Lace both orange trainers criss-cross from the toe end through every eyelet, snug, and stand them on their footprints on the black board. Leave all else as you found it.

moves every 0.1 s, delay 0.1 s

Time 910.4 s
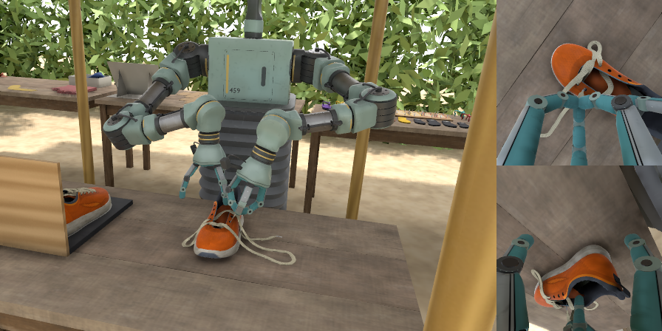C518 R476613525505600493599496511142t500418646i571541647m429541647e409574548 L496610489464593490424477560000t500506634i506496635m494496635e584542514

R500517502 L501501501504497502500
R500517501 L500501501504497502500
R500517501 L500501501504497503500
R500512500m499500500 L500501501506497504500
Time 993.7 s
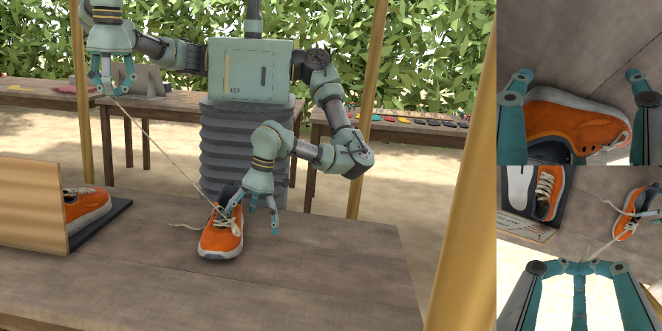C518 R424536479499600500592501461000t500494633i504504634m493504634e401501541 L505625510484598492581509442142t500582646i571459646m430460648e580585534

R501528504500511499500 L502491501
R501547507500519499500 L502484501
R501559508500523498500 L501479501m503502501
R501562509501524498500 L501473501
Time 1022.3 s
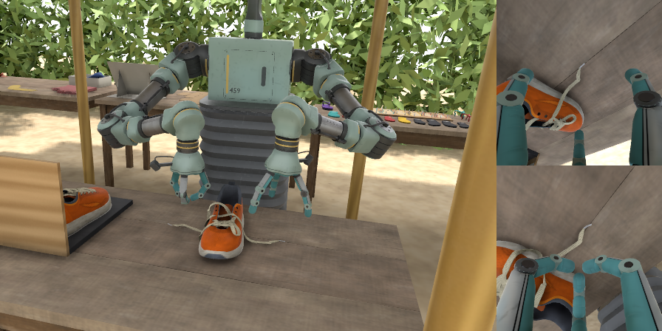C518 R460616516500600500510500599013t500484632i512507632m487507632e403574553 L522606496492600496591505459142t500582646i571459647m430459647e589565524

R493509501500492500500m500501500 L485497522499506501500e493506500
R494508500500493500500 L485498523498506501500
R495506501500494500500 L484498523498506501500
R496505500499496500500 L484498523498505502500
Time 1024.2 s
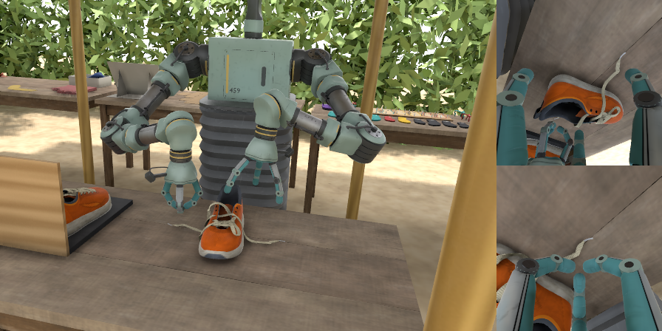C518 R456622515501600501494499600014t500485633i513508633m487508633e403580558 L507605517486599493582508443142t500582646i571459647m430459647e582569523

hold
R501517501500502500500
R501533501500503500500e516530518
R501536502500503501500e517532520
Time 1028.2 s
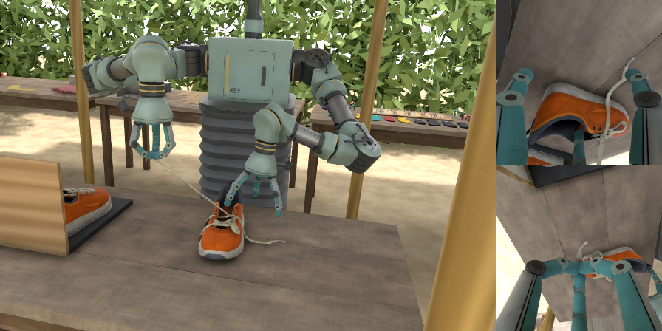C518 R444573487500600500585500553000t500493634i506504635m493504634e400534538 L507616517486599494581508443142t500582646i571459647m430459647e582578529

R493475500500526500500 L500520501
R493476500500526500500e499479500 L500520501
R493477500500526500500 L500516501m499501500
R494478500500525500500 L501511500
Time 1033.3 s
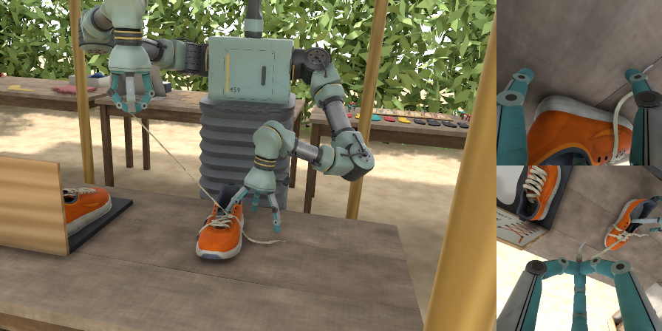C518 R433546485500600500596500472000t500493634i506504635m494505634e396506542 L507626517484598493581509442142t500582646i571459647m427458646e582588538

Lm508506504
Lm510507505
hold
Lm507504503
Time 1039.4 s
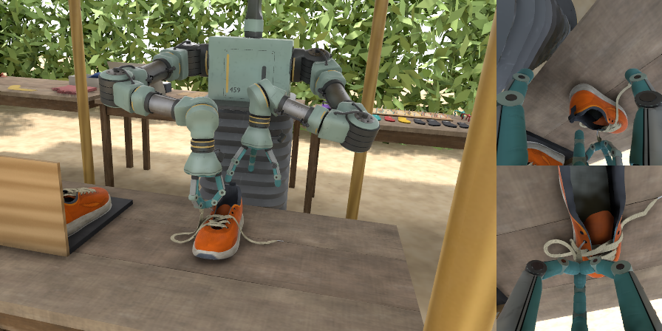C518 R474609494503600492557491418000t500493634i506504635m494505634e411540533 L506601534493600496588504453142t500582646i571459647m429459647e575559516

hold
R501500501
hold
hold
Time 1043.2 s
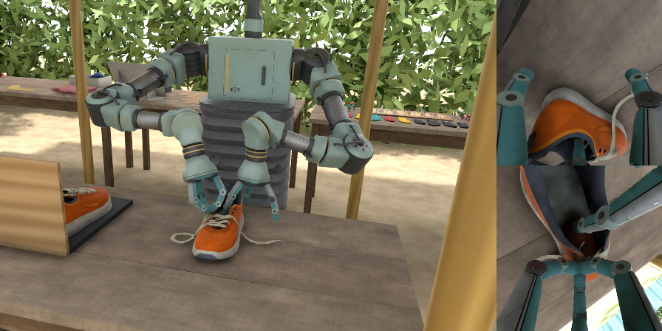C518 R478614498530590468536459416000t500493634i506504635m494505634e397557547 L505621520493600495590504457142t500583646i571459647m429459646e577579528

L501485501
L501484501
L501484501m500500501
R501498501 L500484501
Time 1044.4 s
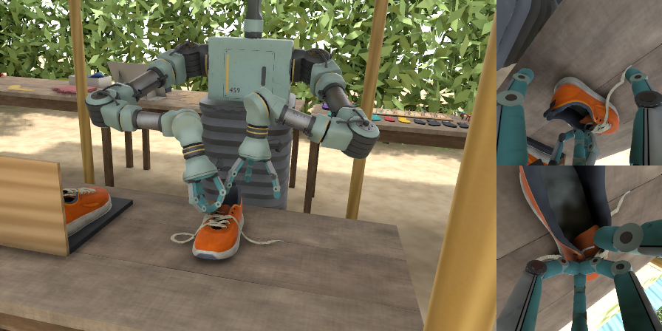C518 R478614498530590468536459416000t500493634i506504635m494505634e397557547 L505604523493600495590504456142t500583646i571459647m429459647e576563518

L502488529e495492496
Le498497498
L501498505
hold
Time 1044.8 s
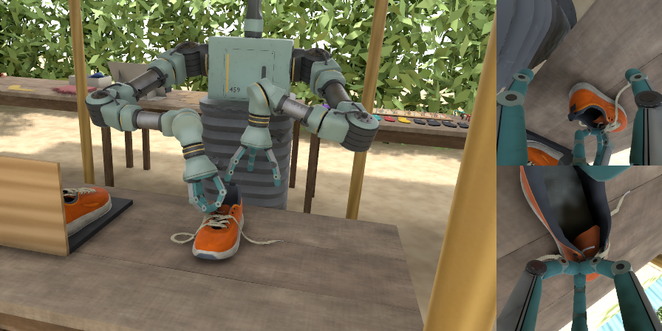C518 R478614498530590468536459416000t500493634i506504635m494505634e397557547 L506600534493600495588504453142t500583646i571459647m429459647e574559516

hold
R500498501
R499497501t500505495i493495492m507495493
Rt500497498i501500496m499499497
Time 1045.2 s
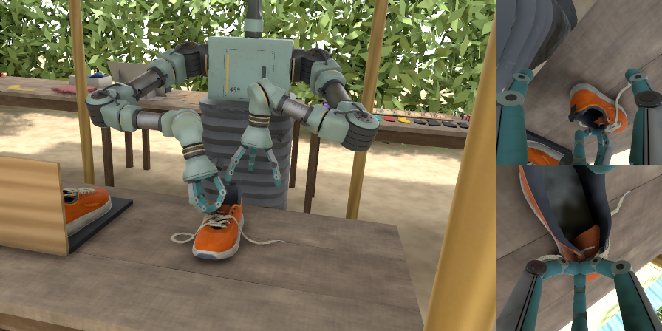C518 R478614498530590468536459416000t500493634i506504635m494505634e397557547 L506600534493600496588504453142t500583646i571459647m429459647e575559516

Rt500492499i506503498m494503499
Rt500492499i507504499m493503499
R499498501t500494500
R498495501t500498500
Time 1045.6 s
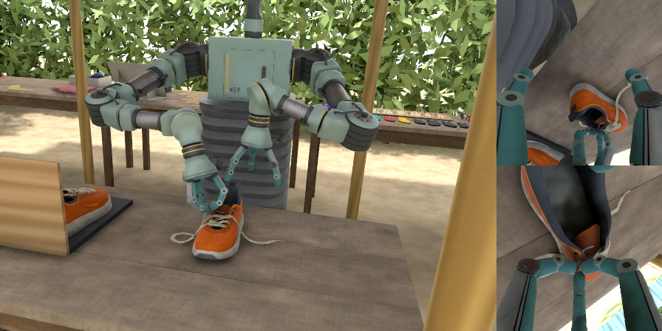C518 R477614498530590468536459416011t500486632i511506632m489507632e397556547 L506600533493600496588504453142t500583646i571459647m429459647e575559516

R496491502i501501500
R495489502
R494487502
R494482500
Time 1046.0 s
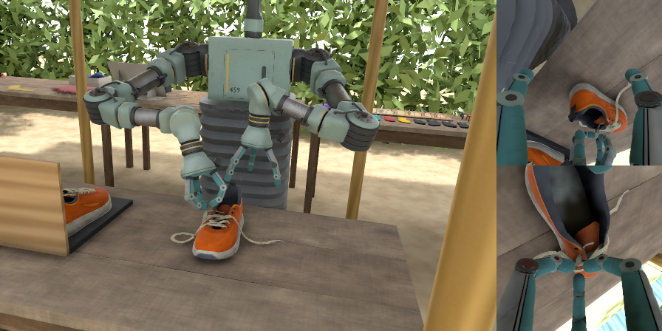C518 R476612498530590468536459416015t500485632i513508632m487507632e396555547 L506600533493600496588504453142t500583646i571459647m429459647e575559516

R495476497
R496472495
R497472495
R498479497
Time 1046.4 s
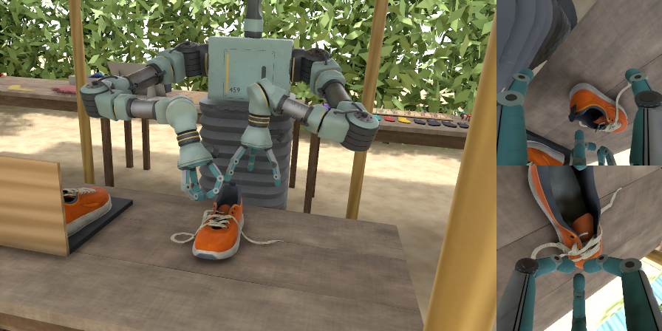C518 R474604497530590468536458416015t500485632i513508632m487507632e394550547 L506600533493600496588504453142t500583646i571459647m429459647e575559516

hold
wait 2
R500499501
Rt500496500i503502500m497502500
Rt500487501i511506500m489506500
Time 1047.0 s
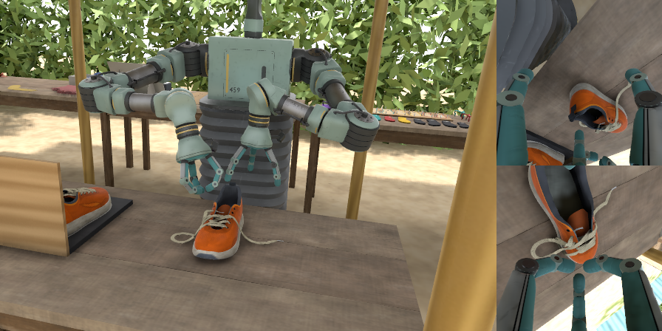C518 R474600496530590468536459416015t500485632i513508632m487507632e393547546 L506600533493600496588504453142t500583646i571459647m429459647e575559516

Rt500483502i517510505m483510505
Rt500483508i518511512m482511512
Rt500476513i522513513m478513513
Rt500475510i523513508m477513508
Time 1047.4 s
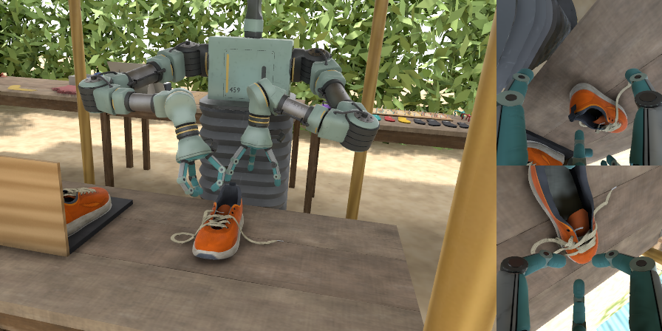C518 R474600496530590468536459416050t500468636i529517638m471516638e393547546 L506600533493600496588504453142t500583646i571459647m429459647e575559516

Rt500472505i525514503m475515503
Rt500472501i525514501m476514501
Rt500478500i521512500m479512500
hold
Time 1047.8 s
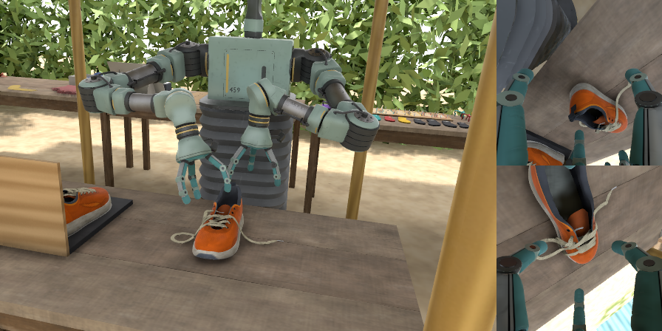C518 R474600496530590468536459416119t500433647i559534647m442534647e393547546 L506600533493600496588504453142t500583646i571459647m429459647e575559516

R499498502500499501500t500493500 L503499499
R492497510502497506500t500495500 L514499486501499502500
R485496519504494512500t500497500 L528499470501498504500
R481494528505492516500t500500499 L537499455502497505500e551516525
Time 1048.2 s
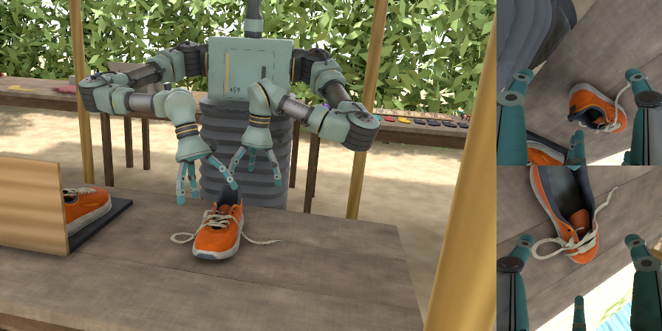C518 R473600497529591469537460416142t500418647i571541647m429541647e393546546 L507600532492600496588505453142t500583646i571459647m429459647e576559517

R484494532506491517500t500501500 L538500448502497505500
R492494535507491517500 L531500444503497505500
R501496536508491517500 L520500441502497505500
R512497534508491517500 L505499439502497506500e494510503
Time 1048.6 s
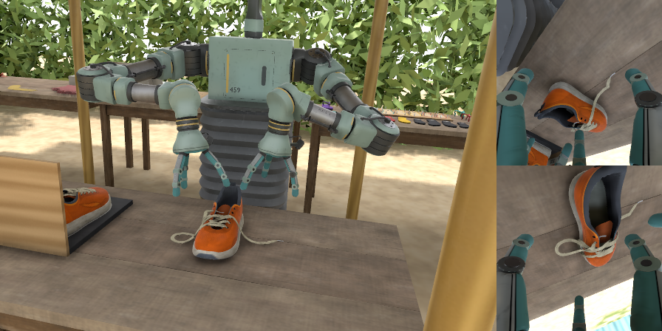C518 R467599507514596477551473418142t500418647i571541647m429541647e393538544 L518600516487599499589511456142t500583646i571459647m429459647e592563524

R521498530508491517500 L490500440502497506500e476510494
R529498525509491517500 L475500445502497505500e460510488
R533499522509490517500 L464500450502497505500
R536499518510490516500 L454499457502497505500
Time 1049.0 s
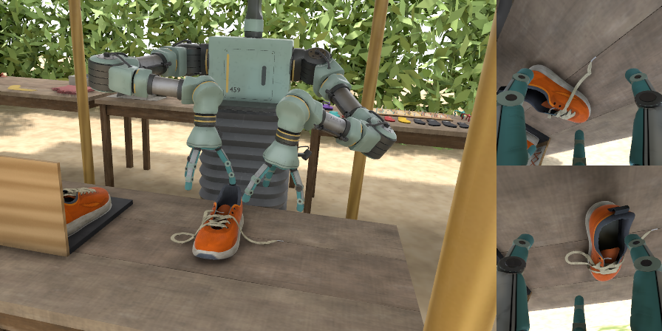C518 R473599517497599488563492423142t500418647i571541647m429541647e406529534 L516601495480598502590519460142t500583646i571459647m429459647e587566524

R537500516510490515500 L447498463502496505500
R538500514510491515500 L443498468502496505500
R537502512510492514500e567497488 L443500473502497505500
R526510509507494510500e547507493 L458507483
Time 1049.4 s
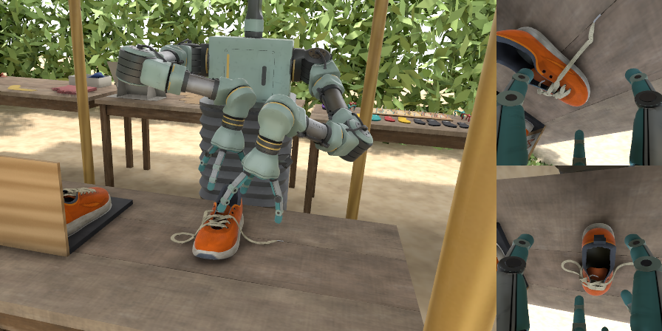C518 R485599523479598498571514431142t500418647i571541647m429541647e429523525 L500601481475597505590525464142t500583646i571459647m429459647e569566519

R512518504e523519498 L475517493e474503499
R501525502 L490524501e485519509
R497526500 L495525503
R497521500 L497520504
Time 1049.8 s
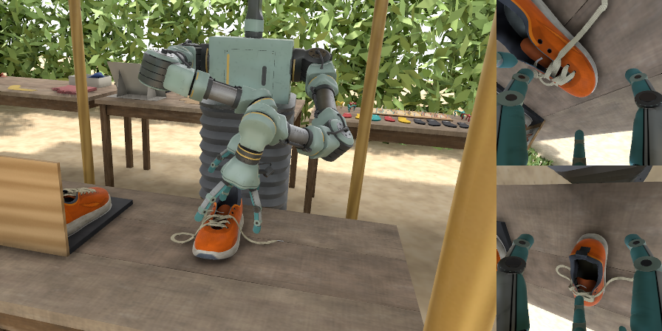C518 R491604525470595503573525436142t500418647i571541647m429541647e441526523 L489606477472596506590529466142t500583646i571459647m429459647e558567518

R498515500 L498514502
R499510501 L499509502
R499508501 L499508502
R499507502 L499507502
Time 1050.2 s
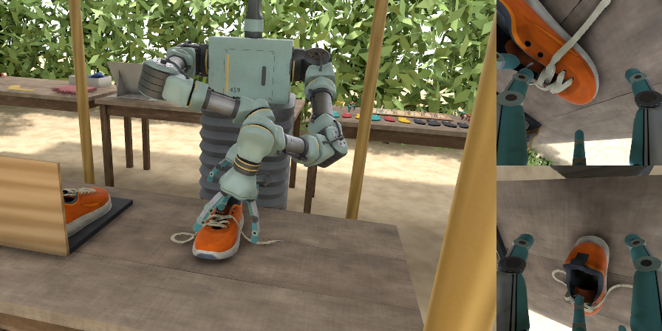C518 R490611524471596503573524436142t500418647i571541647m429541647e441532524 L489612477472596506590529466142t500583646i571459647m429459647e556572521

R498507502 L498507501
R498507502 L498506501
R498507501 L497506502
R498507501 L498507502
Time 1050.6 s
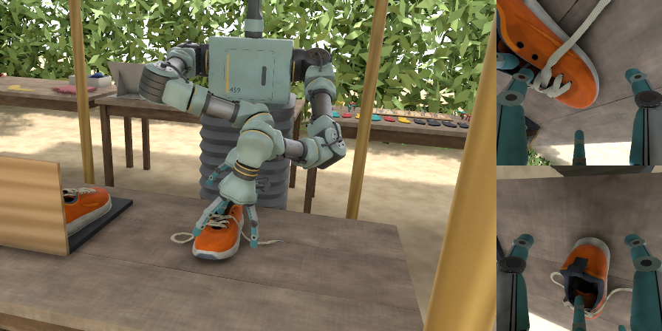C518 R490613524471596503573524436142t500418647i571541647m429541647e441534524 L488615478472596506590529466142t500583646i571459647m429459647e555573522

R497507501 L498507502
R497507501 L498507502
R497507502 L497505501
L498503501
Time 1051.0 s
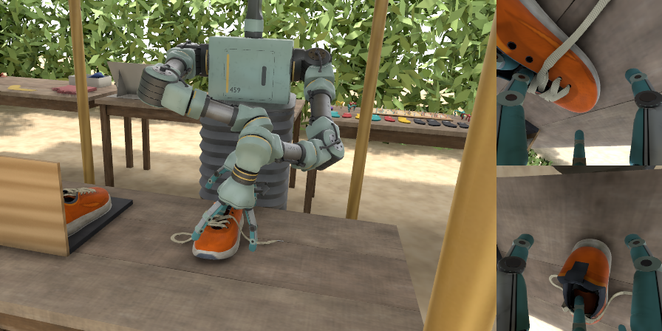C518 R489616524471596503573524436142t500418647i571541647m429541647e440536524 L488618478472596506590529466142t500583646i571459647m429459647e554575523

L499501501
Rm501500500
hold
hold
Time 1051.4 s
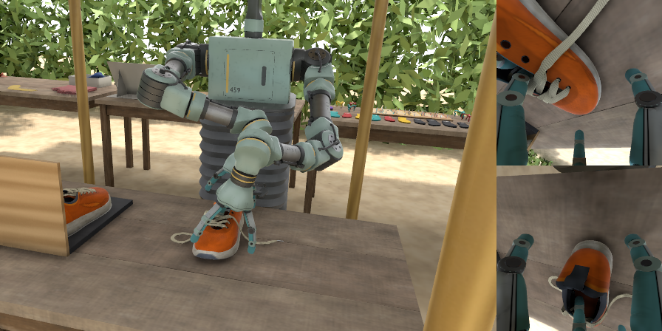C518 R489617525471596503573524436142t500418647i571541647m429542646e440538524 L487619478472596506590529466142t500583646i571459647m429459647e554575523

R499499499 L500498503
R499499498 L500498504
R499499497m501499501 L500498505
R499499497m500499500 L500498505
R499499496 L500498506
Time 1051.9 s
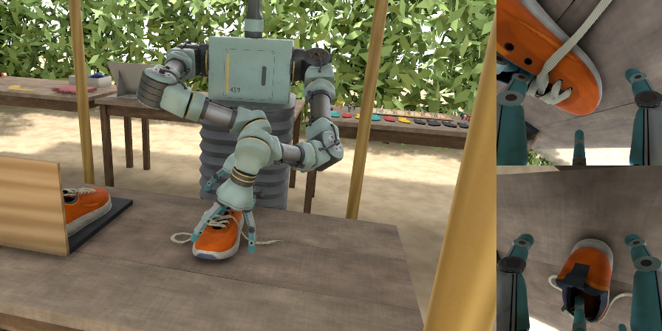C518 R488617524471596503573524436142t500418647i571541647m430541647e440538525 L487619479472596505590529466142t500583646i571459647m429459647e554576523

R498499496 L501499506
R499499497
Rm497502499
R500497500500500499500m495502499 L500496503500500499500i504500499
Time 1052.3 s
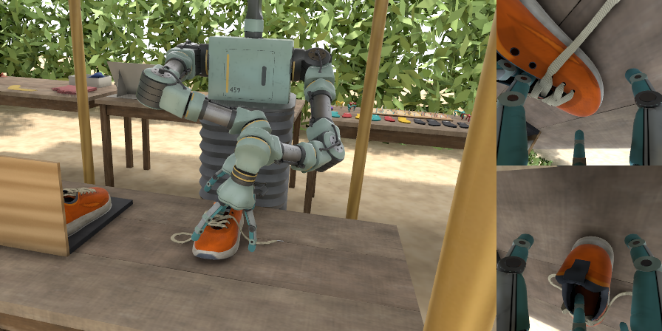C518 R488618523471596503573524436142t500418647i571541647m433539648e439538525 L487619480472596505590529466142t500583646i568459648m429459647e555576524

R500495500500500498500m494503498 L501494503499500498500i505500498
R501494500500500497500m493504497 L502493502499500497500
R502494500499500496500 L503494502499500496500i507499497
R502495500499500495500m493504497 L503495502499500495500i508499497
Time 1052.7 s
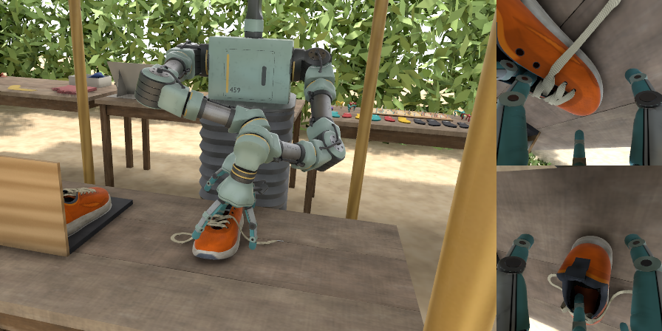C518 R488617523473596503574523436142t500418647i571541647m432539648e438537525 L488618480474596505590526466142t500582646i567460648m429459647e555576523

R503496500499500495500m492505496 L503495502499501495500i509499497
R503496500499500495500m491505496 L503495502499501495500i509499497
R503496500499500495500m491505495 L503494503499501495500i510499496
R503495500498500494500m491506495e487508503 L503493503499501494500
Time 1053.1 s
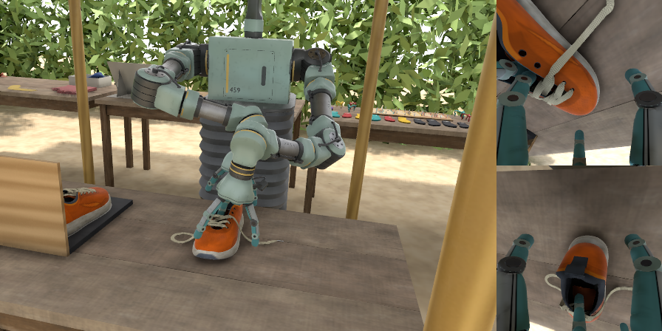C518 R490616523478598503575518436142t500418647i571541647m432539648e436538525 L489617480479598504592521466142t500582646i567459648m429459647e555574522

R503494500498500493500m490506495 L503492503499501493500i511499496
R502493500498500493500m489506495 L503492502499501493500i512498495
R502492500498500493500m489506495 L503491503499501493500i512498495
R502490499499500495500m489506494 L502490503i513498495
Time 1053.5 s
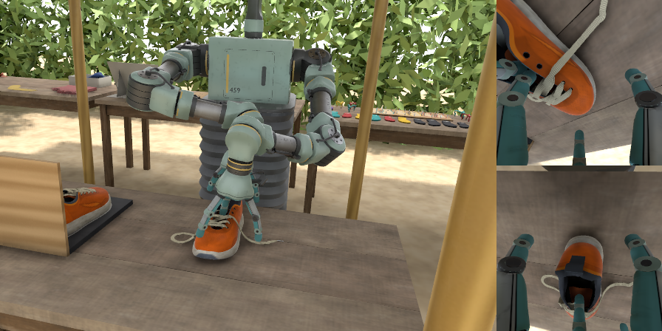C518 R491614523486599501576511436142t500418647i571541647m431540648e432540526 L490615480486599502593513466142t500582646i568460648m429459647e554571520

R501488499499500496500 L501488504500501497500
R501486499 L501486503500501498500i513498494
R501485499m488507493 L501485503i513497494
R501485499m487507493 L501485503i514497493
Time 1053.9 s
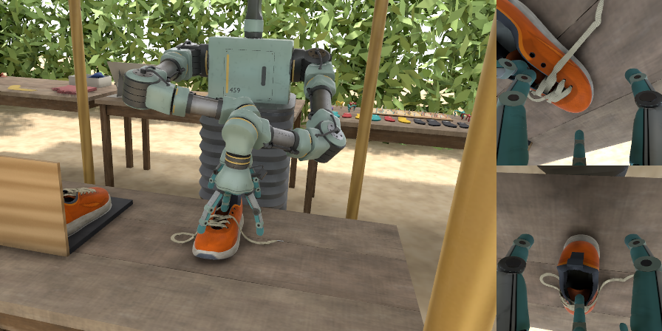C518 R492611523490600500577508436142t500418647i571541647m431540648e429539526 L491611480491600502594509466142t500582646i568460648m429459647e553568518

R501485499499501499500 L501485504500501499500
R502482499m486507493 L502483504i515496493
R504480499 L504480504
R505478500 L505479504
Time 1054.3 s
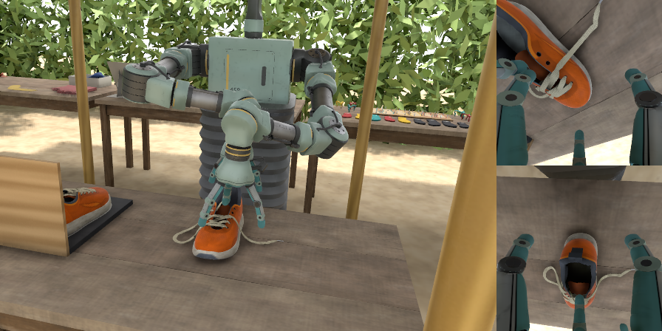C518 R492606523491600500576507436142t500418647i571541647m431540647e429535526 L492606480492600501594508466142t500582646i569460647m429459647e554564517

R506478500m485507492 L506479505i515496493e505490496
R504484499 L505484505
R502490499 Li516496492
Rm485507492 Li516495492
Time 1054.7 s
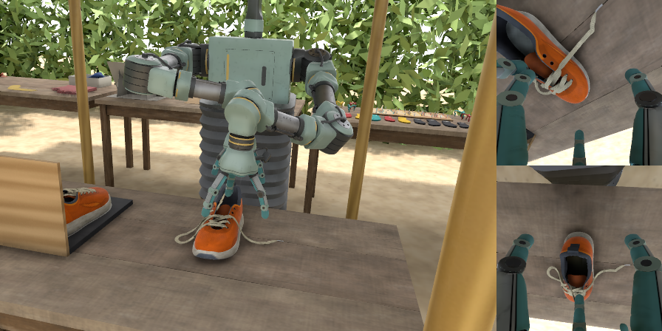C518 R494600524491600500576507436142t500418647i571541647m431540647e430529525 L493600480492600501594508466142t500582646i569460647m429459647e556560515

Rm484508491
L499499503i517495492
Rm484508491
Rm483508491
Li517496491
Rm483509490
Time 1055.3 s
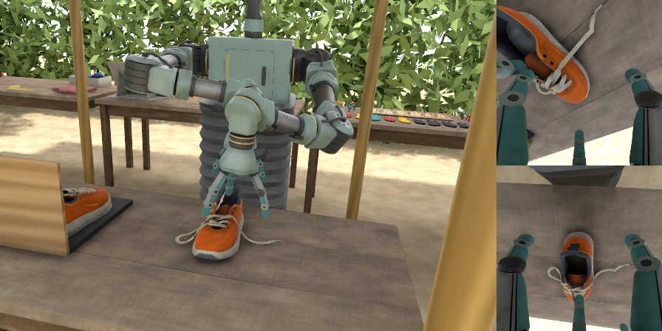C518 R494600524491600500576507436142t500418647i571541647m430540647e431528525 L494600480492600501594508467142t500582646i570459647m429459647e556560515

L500498504
R504496498 L504497504i518496491
R510494498 L510494505
R515492499 L515492506
R517491499m483509490e514499498 L518491506
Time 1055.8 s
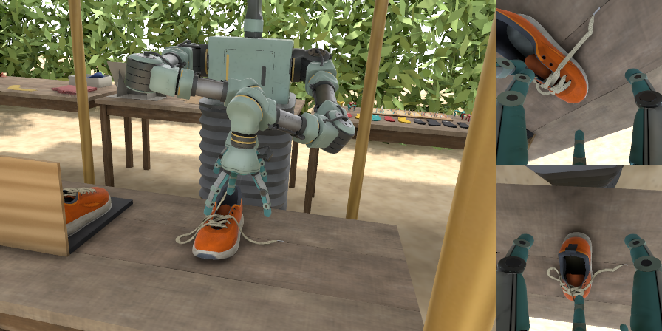C518 R496599524491600500576507436142t500418647i571541647m430540647e432528525 L495599480492600501594508467142t500583646i570459647m429459647e558560515

R518488500499499500500 L519489507501501500500i519495490
R518484500 L521485507501500500500
R518483501499498499500 L521484508501499499500
R518482501499498499500m482509489 L522482508501499499500
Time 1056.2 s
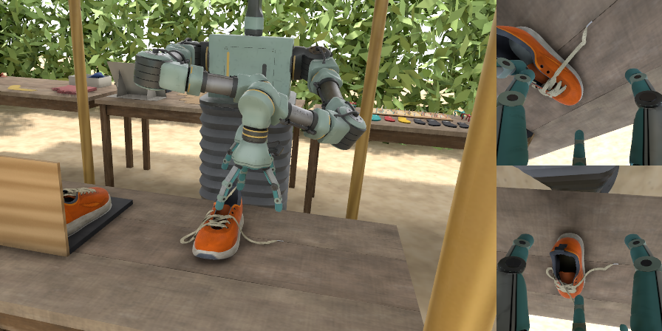C518 R502596525491600500577507437142t500418647i571541647m430540647e438526524 L502596481492600501594508468142t500583646i570459647m429459647e564557515

R518481501499497499500m482509489 L522482508501499499500
R518481501499497499500 L522481508501499499500e521489498
R518481501m482510489 L523481508501499499500i520495489
R519481502499498498500 L523481509500499499500
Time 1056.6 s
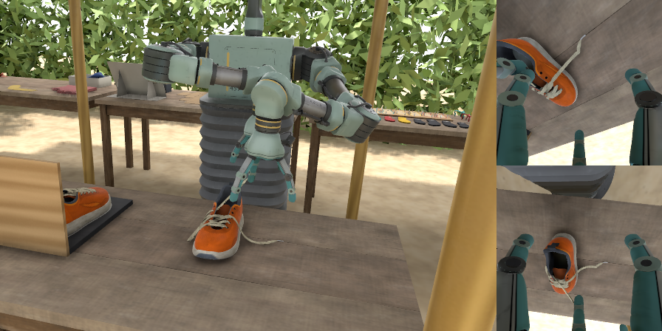C518 R509590526493600500579506439142t500418647i571541647m429540647e443521523 L510590482493600500595507471142t500583646i570459647m429459647e572552514

R522480502499497498500 L527480509501498499500
R527480503499496498500 L532480511501498499500
R530480503499496498500m482510489 L536480511501497498500
R532480504499496498500 L538481512501497498500
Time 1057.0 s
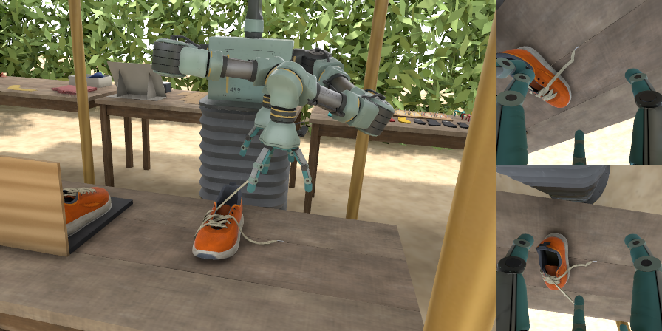C518 R517584527495600500582504442142t500418647i571541647m429540647e450517523 L520584483495600500597505474142t500583646i570459647m429459647e581547514

R532480503499496498500e527494503 L539480511501497498500i521495489
R532480504499496498500 L538481512501497498500
R532480503499496498500 L538480512501497498500e530487512
R531483503499496498500m482511489 L537483512501497498500e529488513
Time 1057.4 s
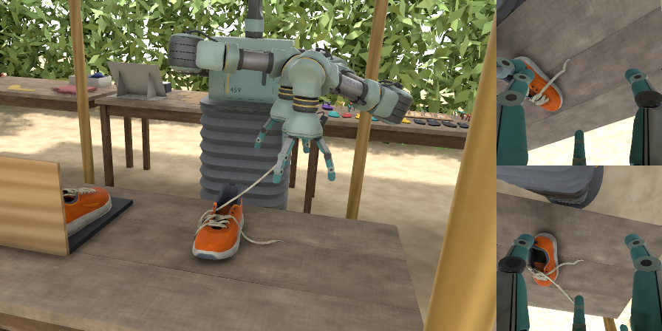C518 R528578529497600500584503446142t500418647i571541647m429540647e459514524 L533578485497600499598503480142t500583646i571459647m429459647e593540517

R526497502498496498500 L532496511501498499500i520494489
R520514501498496498500 L525514510501498499500
R515528500499496498500m482510489 L520529509501498499500
R512535499499497498500 L517536508501498498500i520494488
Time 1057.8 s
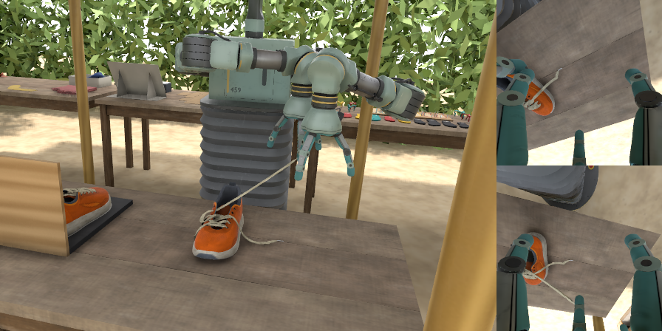C518 R537579531499600499587501451142t500418647i571541647m429541647e468514526 L544578487499600499599501484142t500583646i571460647m429459647e602538521

R509540498499498499500 L512540507
R505545498e505543501 L506545506e500539512
R502549498 L502549506501501500500e496544513
R500551497m482510488 L500552505i521493488
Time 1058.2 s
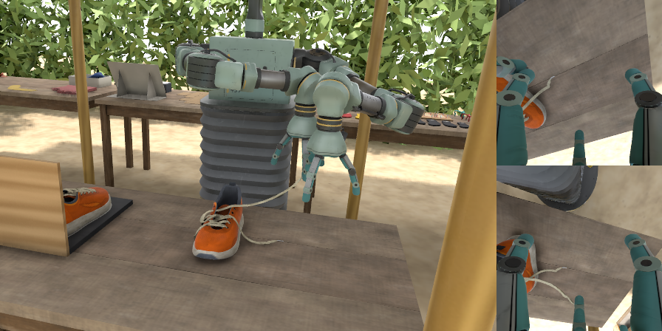C518 R541593531500600499588500453142t500418647i571541647m429541647e471525526 L549592488500600499599500487142t500583646i570460646m429459647e605548525

R499551497 L499552505
R499551497 L499552505
R499551497 L499552505
R500551497 L499551505i521493489e489540517
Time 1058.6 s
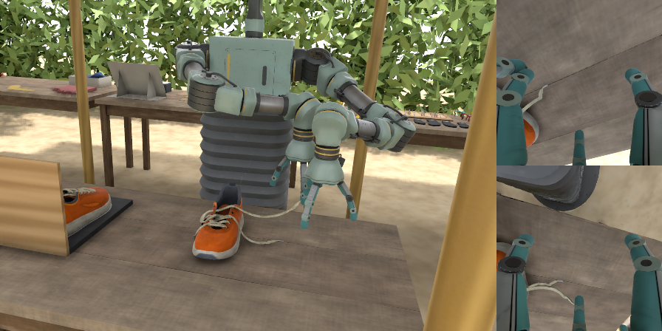C518 R541610531500600499588500453142t500418647i571541647m429541646e472540527 L549610488500600500599500487142t500583646i571460646m429459647e604561530

R499548497 L498548505e488538517
R499543497 L498543504
R497529502 L499530499
R496515508 L500515492i520493488
